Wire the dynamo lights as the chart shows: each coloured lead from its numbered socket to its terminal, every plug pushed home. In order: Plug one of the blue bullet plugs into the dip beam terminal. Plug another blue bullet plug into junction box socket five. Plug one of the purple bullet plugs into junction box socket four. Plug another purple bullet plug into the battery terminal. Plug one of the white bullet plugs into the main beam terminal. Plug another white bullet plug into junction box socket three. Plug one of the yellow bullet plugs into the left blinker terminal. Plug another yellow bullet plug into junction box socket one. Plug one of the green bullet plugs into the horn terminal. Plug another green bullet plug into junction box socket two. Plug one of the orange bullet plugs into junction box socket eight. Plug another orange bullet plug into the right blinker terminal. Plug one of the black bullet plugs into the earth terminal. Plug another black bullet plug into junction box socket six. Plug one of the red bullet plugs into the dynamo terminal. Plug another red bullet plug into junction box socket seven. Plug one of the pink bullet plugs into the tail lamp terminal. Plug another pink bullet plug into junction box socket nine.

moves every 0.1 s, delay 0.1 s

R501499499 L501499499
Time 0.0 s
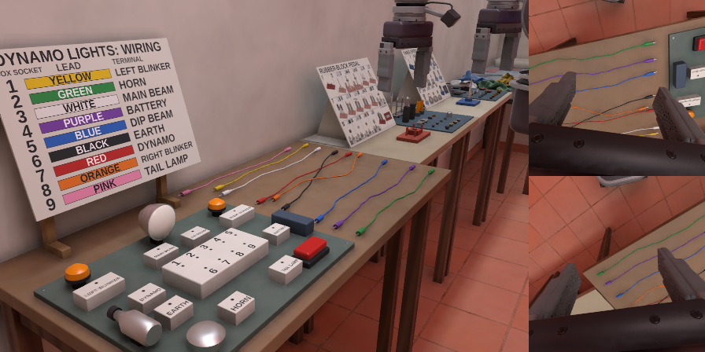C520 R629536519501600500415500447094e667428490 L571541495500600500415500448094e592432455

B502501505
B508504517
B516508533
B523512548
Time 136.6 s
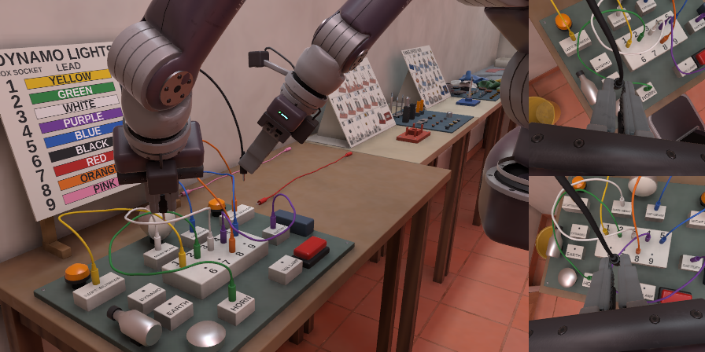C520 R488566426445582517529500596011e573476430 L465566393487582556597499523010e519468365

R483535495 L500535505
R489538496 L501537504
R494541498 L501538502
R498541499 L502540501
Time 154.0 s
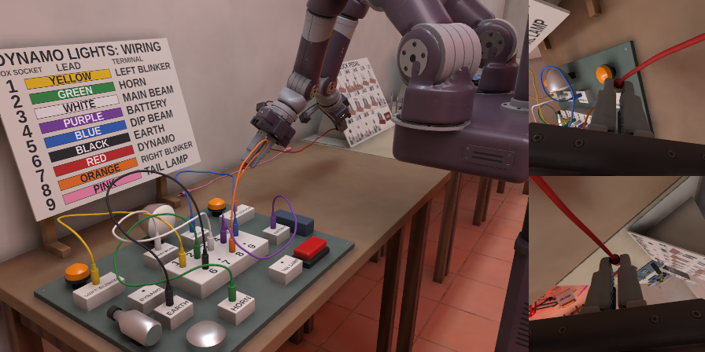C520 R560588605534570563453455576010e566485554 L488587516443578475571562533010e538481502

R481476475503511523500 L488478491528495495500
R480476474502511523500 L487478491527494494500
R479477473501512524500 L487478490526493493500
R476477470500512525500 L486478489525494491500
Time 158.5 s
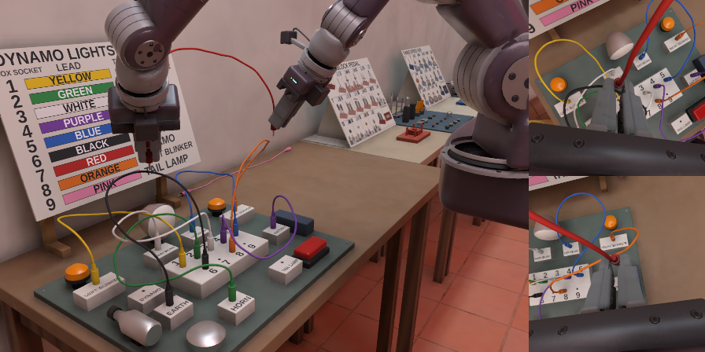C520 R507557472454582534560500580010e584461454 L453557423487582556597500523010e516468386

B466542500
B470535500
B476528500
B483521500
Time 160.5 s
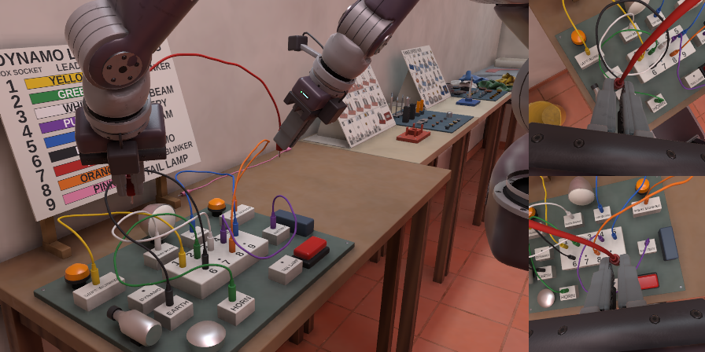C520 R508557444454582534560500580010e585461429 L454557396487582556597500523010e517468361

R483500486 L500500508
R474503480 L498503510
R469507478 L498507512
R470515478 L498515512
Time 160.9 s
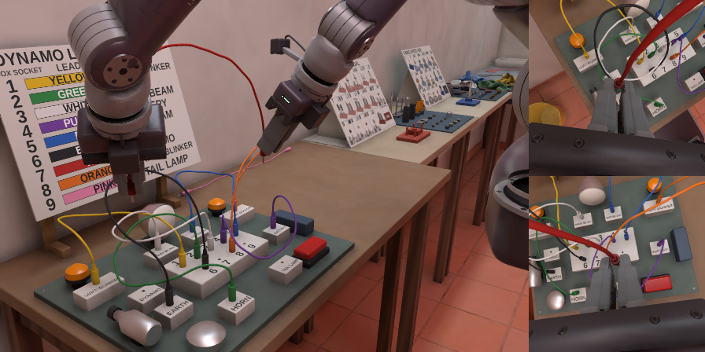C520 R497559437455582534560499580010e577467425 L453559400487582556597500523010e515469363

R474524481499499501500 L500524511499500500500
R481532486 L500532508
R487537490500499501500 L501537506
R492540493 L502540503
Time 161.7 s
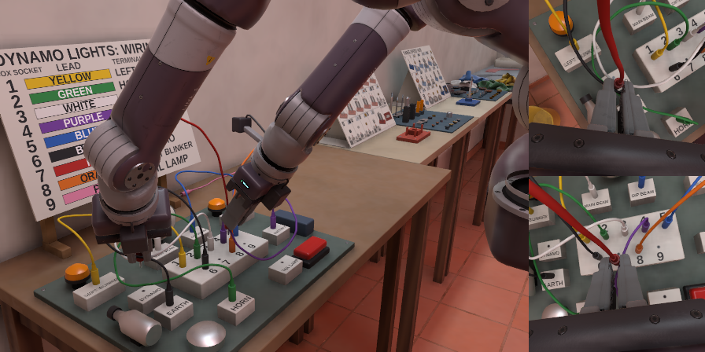C520 R486593429455582534559499581010e561495419 L452593404487582555597499523010e504491367

R502525500 L502525499
R502513500 L503513499
hold
L502499500
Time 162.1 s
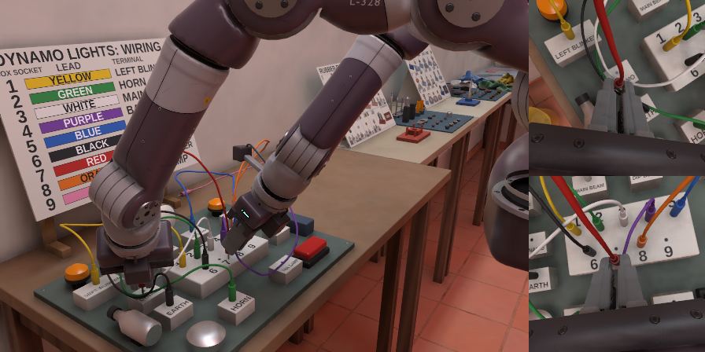C520 R486599429454582534559500581010e560500418 L452599404487582555597500523010e502496367

R502499501
hold
hold
hold
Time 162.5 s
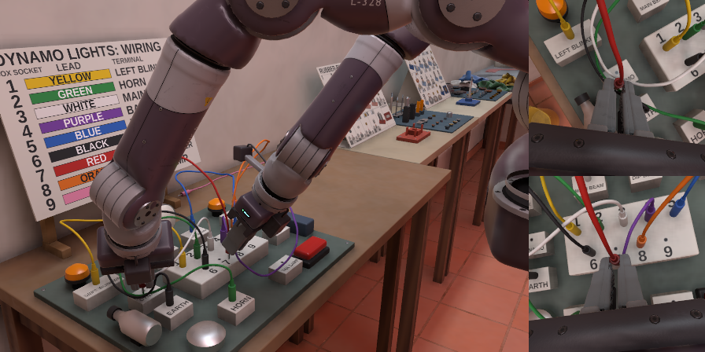C520 R486599429454582534559500581010e560500418 L452599404487582555597500523010e502496367

hold
hold
hold
hold
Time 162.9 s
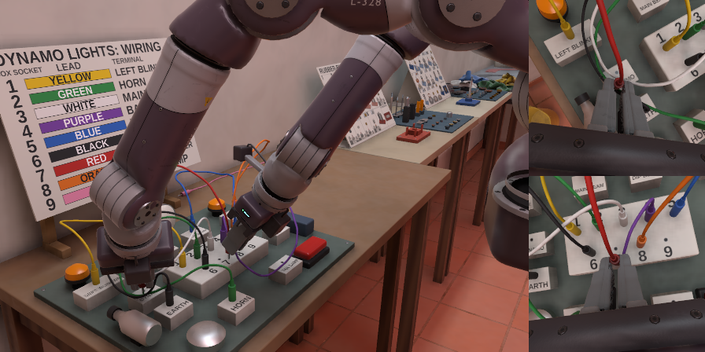C520 R486599429454582534559500581010e560500418 L452599404487582555597500523010e502496367

hold
hold
R497499503 L500498506
R492499506 L499499511
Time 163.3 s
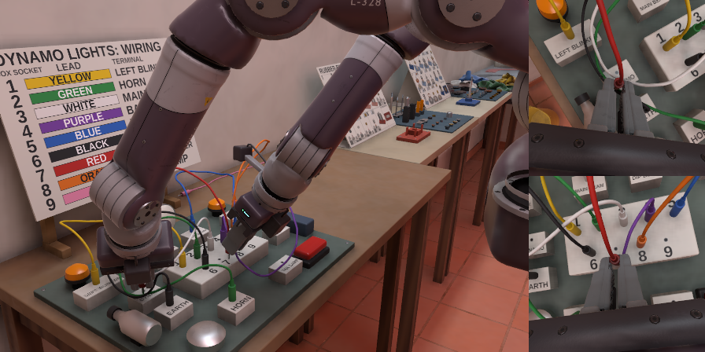C520 R486598429454582534559500581010e560501419 L452598405487582555597500523010e502496367

R491499507 L498500513
R492500507 L498500511
R496501504 L500501506
R500502501 L501503502
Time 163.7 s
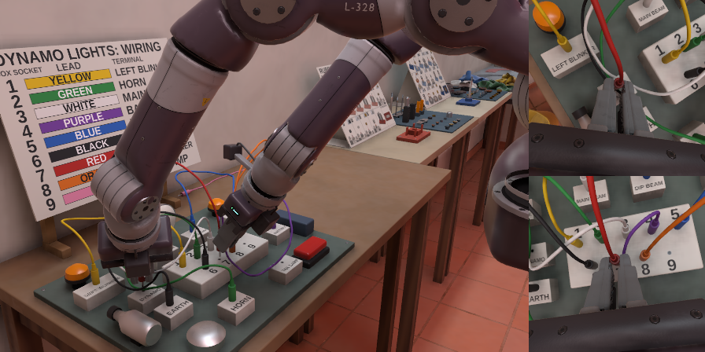C520 R482599432454582534559500581010e558503420 L451600409487583555597500523010e502498370

R502503500 L502504500
R502504500 L501504500
R501505500 L501505500
R501505500 L501504500
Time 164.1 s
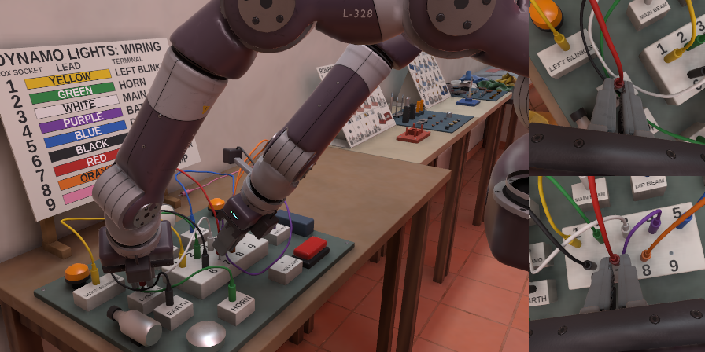C520 R482601432454582534559500581010e558505420 L451602409487582555597500523010e501500370

L502503500
R501502500
hold
hold
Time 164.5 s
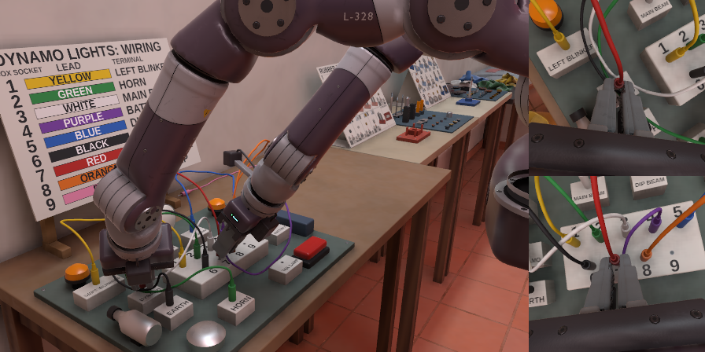C520 R482602432454582534559500581010e558506420 L451602409487582555597500523010e501501370

R501501500 L502502501
R501503500 L502504501
R501506500 L502506501
R501509500 L502509500
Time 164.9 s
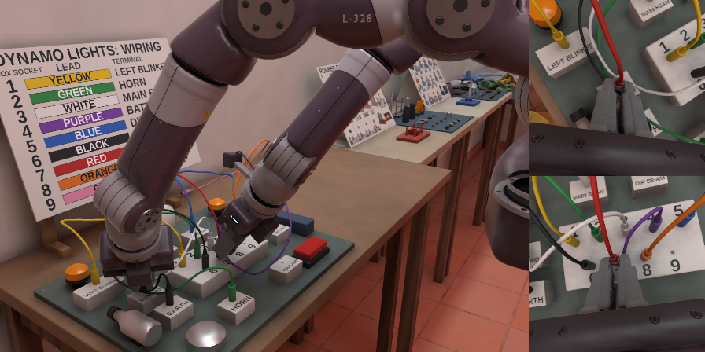C520 R482603432454582535559500581010e557507420 L451603409486582556597501523010e501501370

R501510500 L502511501
R501509500
R501507500
L502508500
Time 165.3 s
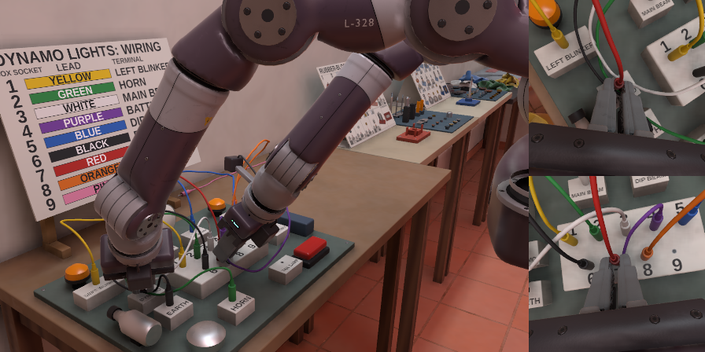C520 R482604432453581535559500580010e557508420 L451604409486582556597501523010e501503370

hold
hold
R501503500 L502505501
R501499500 L502499501
R501497500 L502497500
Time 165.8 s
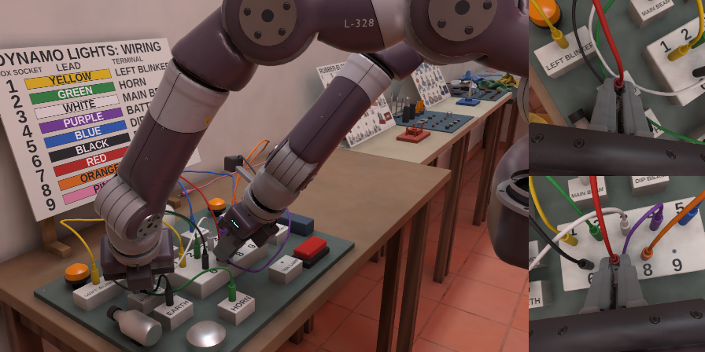C520 R482604432454582534559500581010e557508420 L451604409486582556597500523010e501502370

hold
L502497500
hold
hold
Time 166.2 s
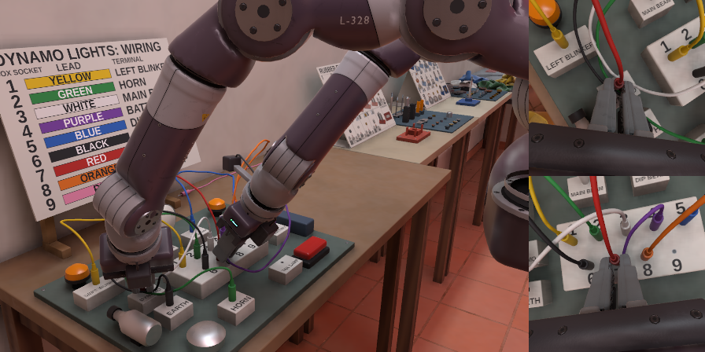C520 R482604432455582534559500581010e557507420 L451604409487583555597500523010e501501370

hold
L502492500
L502486500
L502479500
L502480499
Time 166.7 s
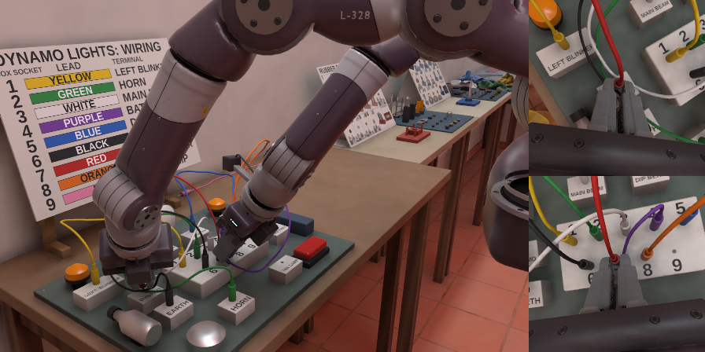C520 R482604432455582534559500581010e557507420 L451598409486582555597500523010e502497370

L503488496
L503496492
L504499489
L504500489
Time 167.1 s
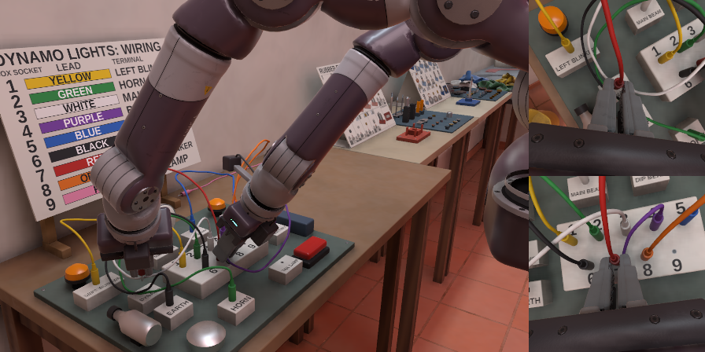C520 R482604432455583534559500581010e557507420 L452596407487582555597500523010e503494368

L504504494
L503509498
hold
L502501500
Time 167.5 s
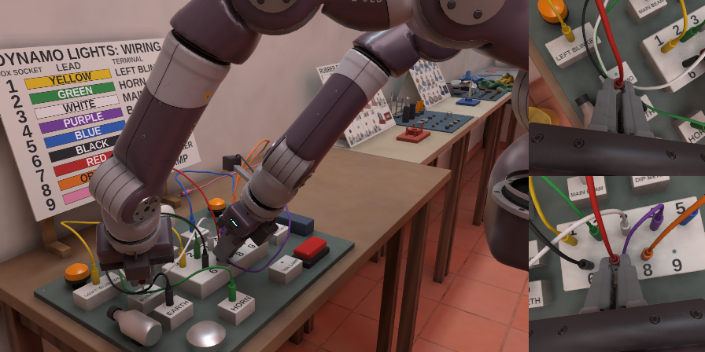C520 R482604432455583534559500581010e557507420 L452598404487582555597500523010e502496367

hold
hold
hold
hold
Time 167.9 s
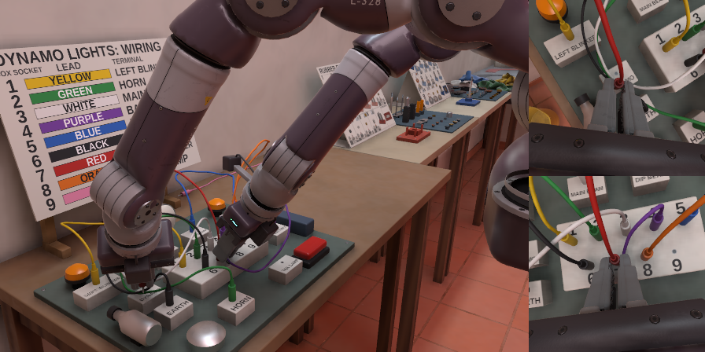C520 R482604432455583534559500581010e557507420 L452599404487582555597500523010e503496367

hold
hold
hold
hold
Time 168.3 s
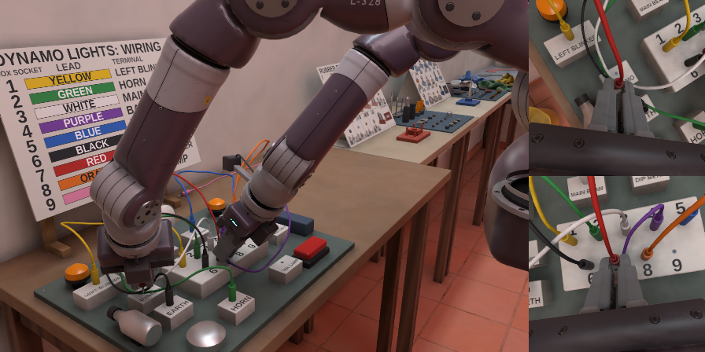C520 R482604432455583534559500581010e557507420 L452599404487582555597500523010e503496367

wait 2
L501498501
L497498507
L494499513
L497502510
L500505503
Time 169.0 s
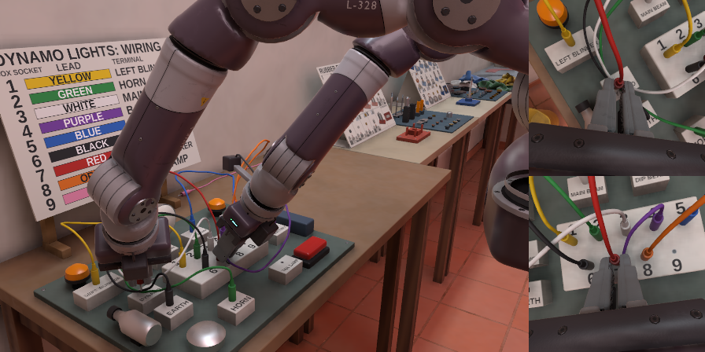C520 R482604432455583534559500581010e557507420 L450599408487583555597500523010e502498369

L498503495
L494500489
L493499487
L494499489
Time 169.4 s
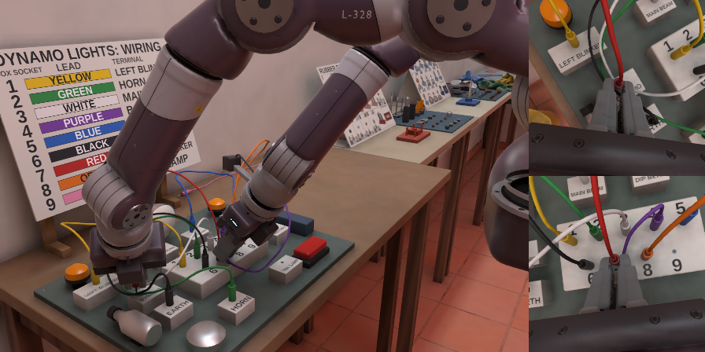C520 R482604432455583534559500581010e557507420 L448601404487582555597500523010e501500367

L501497499
L509497510
L512497515
L511497515
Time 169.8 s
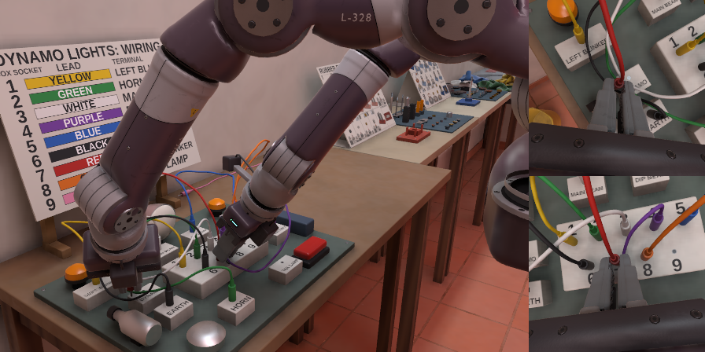C520 R482604432455582534559500581010e557507420 L449600407486582555597500524010e501499369

L508498509
hold
hold
hold
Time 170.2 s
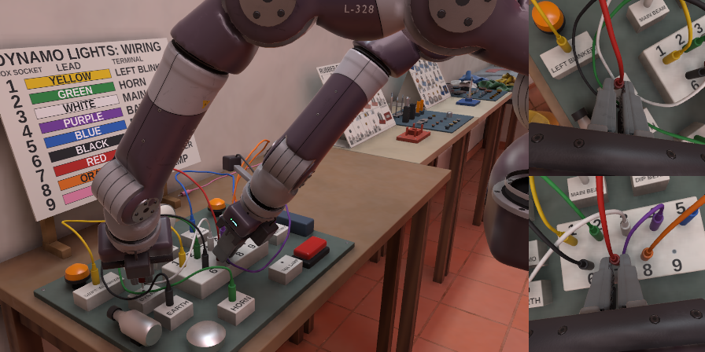C520 R482604432455583534559500581010e557507420 L451600409487582555597500523010e502498370

hold
L502498501
hold
hold
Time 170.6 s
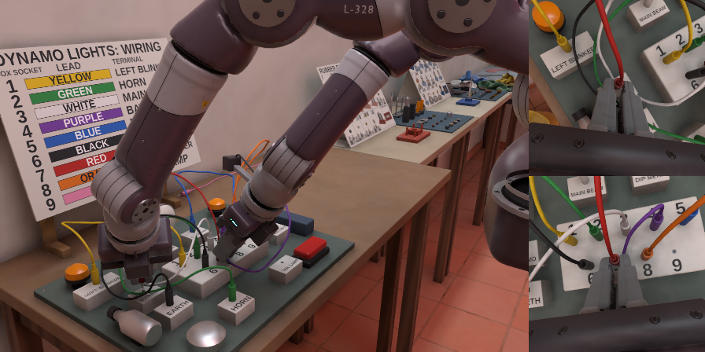C520 R482604432455582534559500581010e557507420 L451600409487582555597500523010e502498370

hold
L501500500
L502501500
L502502500
L502503500
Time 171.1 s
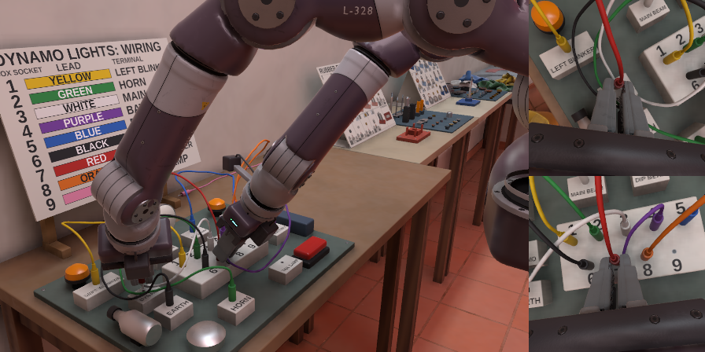C520 R482604432455583534559500581010e557507420 L451600409487582555597500523010e502499370

L501504500
L502504500
L502503500
hold
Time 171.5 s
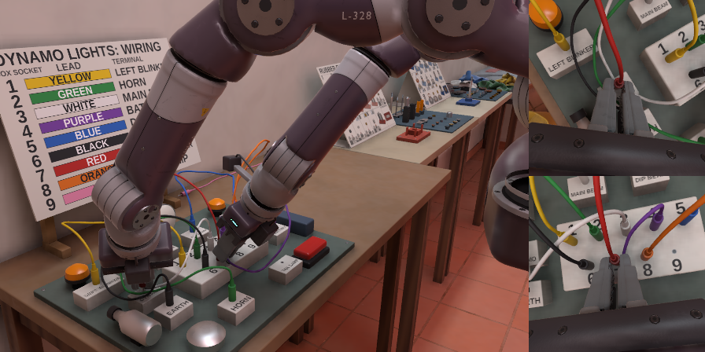C520 R482604432455582534559500581010e557507420 L451602409487582555597500523010e502500370

hold
L501501500500500500500
hold
hold
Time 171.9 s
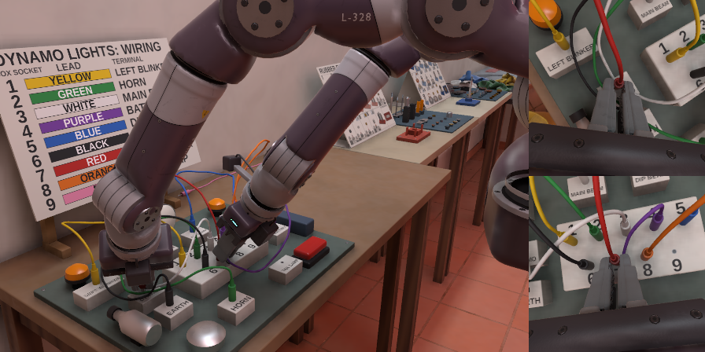C520 R482604432455582534559500581010e557507420 L451603409487582555597500523010e501501370

L502502500
L502506500
L502508500
L502510500
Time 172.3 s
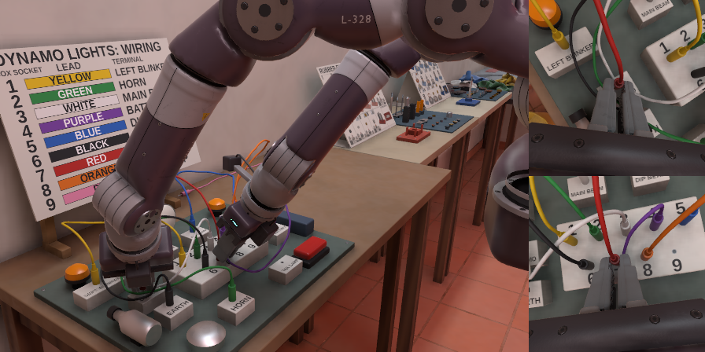C520 R482604432454582534559500581010e557507420 L451603409487582556597500523010e501502370

hold
L502508500499499500500
R501497500500500500500
hold
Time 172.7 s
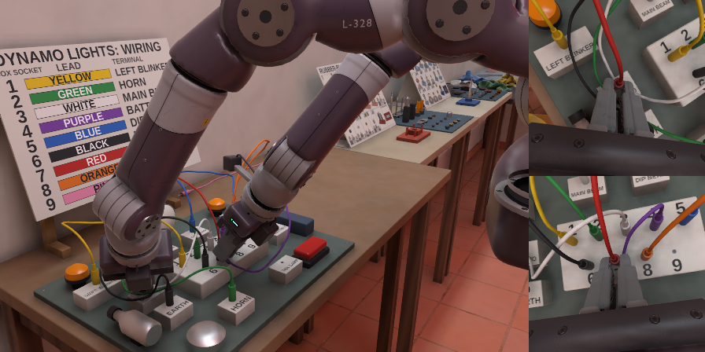C520 R482604432454582533559500581010e557508420 L451604409486581557597500524010e501503369

hold
hold
L502502500
L502498500
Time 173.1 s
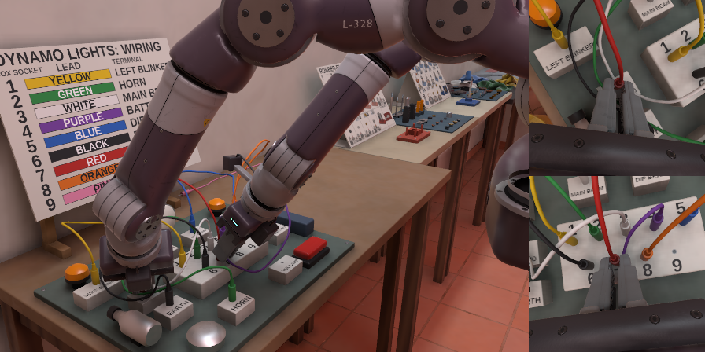C520 R482604432454583533559500581010e557507420 L451604409486581557597500524010e501503370

L502497500
L502497500
hold
hold
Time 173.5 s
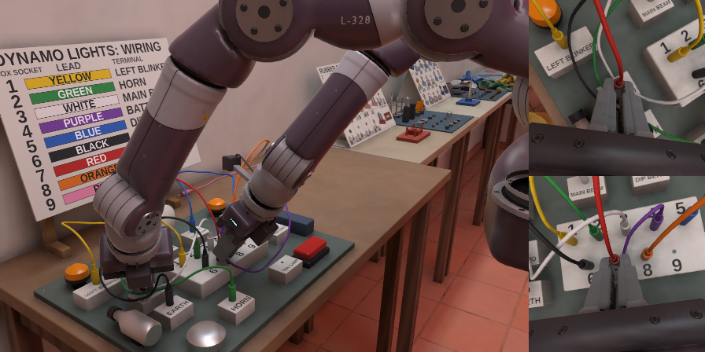C520 R482604432455583533559500581010e557507420 L451603409486582556597500524010e501501370

hold
hold
L502497499
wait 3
L502498499500500500514
L502498499500500500508
hold
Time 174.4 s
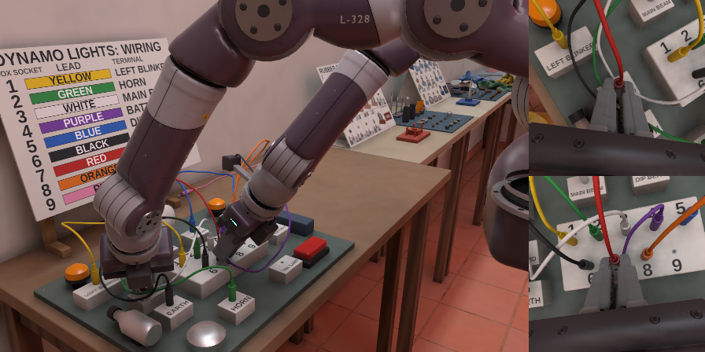C520 R482604432455583533559500581010e557507420 L451603409486582556597500524022e501501370

hold
hold
L502497500
L502496500
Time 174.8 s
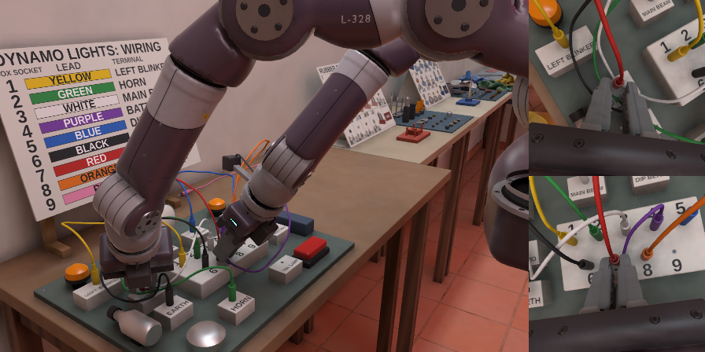C520 R482604432455583533559500581010e557507420 L451603409486582556597500524018e501501370

hold
hold
L502498500500500500482
hold
hold
